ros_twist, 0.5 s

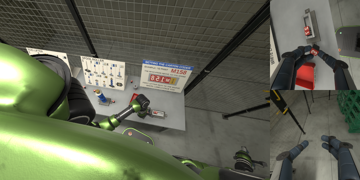R 336 -685 154, 40 -71 -58, -90 -42 -11, 35, tips 0 -26 146, 12 25 147, -12 26 147. L 328 32 99, 32 -26 -91, -94 5 -34, 11, tips 0 14 145, 12 -17 147, -12 -10 145. Base. Head 26 63. Camera 88 26 952, 41 20 -89, 44 -90 0

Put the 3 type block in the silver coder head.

right_twist: {linear: {x: 0.000, y: 0.000, z: 0.000}, angular: {x: 0.00, y: 0.00, z: 0.00}}
right_gripper: {position: 0.035}
right_thumb: {thumb_x: 0.000, thumb_y: 0.000, thumb_z: 0.000}
right_index: {index_x: 0.000, index_y: 0.000, index_z: 0.000}
right_middle: {middle_x: 0.000, middle_y: 0.000, middle_z: 0.000}
left_twist: {linear: {x: 0.035, y: -0.053, z: 0.001}, angular: {x: 0.26, y: -0.36, z: -1.17}}
left_gripper: {position: 0.000}
left_thumb: {thumb_x: 0.000, thumb_y: 0.000, thumb_z: 0.000}
left_index: {index_x: 0.000, index_y: 0.000, index_z: 0.000}
left_middle: {middle_x: 0.000, middle_y: 0.000, middle_z: 0.000}
cmd_vel: {linear: {x: 0.000, y: 0.000}, angular: {z: 0.000}}
head: {pan: 0.00, tilt: 0.00}
